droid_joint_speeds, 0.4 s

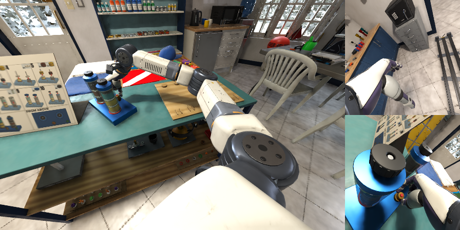R joints 85 44 -70 81 83 -68 7, 668 -208 63, -4 6 -100, 87 50 0, 1, tips 1 36 124, 29 58 125, 7 45 69, -10 41 62, -22 40 56. L joints 84 134 -59 104 67 -99 60, 100 731 167, 0 0 -100, 12 -99 0, 96, tips 15 12 123, 21 -106 124, 4 -106 125, -13 -107 122, -28 -104 102. Torso joints 490. Base. Head -45 44. Camera 108 -58 405, 51 -51 -69, -71 -71 0

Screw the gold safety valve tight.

[0.00, 0.00, 0.00, 0.00, 0.00, 0.00, 0.00, 1.00, 0.019, 0.008, -0.001, -0.010, -0.012, -0.004, 0.000, 0.000, 0.000, 0.000, 0.000, 0.000, 0.000, 0.000, 0.000, 0.00, 0.00, 0.00, 0.00, 0.00, 0.00, 0.00, 0.00, 0.000, 0.000, 0.000, 0.000, 0.000, 0.000, 0.000, 0.000, 0.000, 0.000, 0.000, 0.000, 0.000, 0.000, 0.000, 0.000, 0.000, 0.000, 0.000, 0.00, 0.00]
